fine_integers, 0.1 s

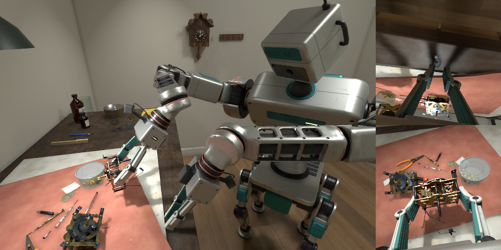R 838 -345 113, 61 -35 -71, -49 -87 1, 87. L 819 -162 22, 36 -39 -84, 75 67 1, 23. Camera 1085 111 468, -72 -56 -41, -61 79 -2
83790,-34541,11253,26460,-6914,10777,8676,81898,-16163,2161,10683,23742,-2968,2272

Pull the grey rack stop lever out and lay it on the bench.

83777,-34564,11309,26455,-6910,10795,7751,81771,-16323,1933,10720,23762,-2973,2486
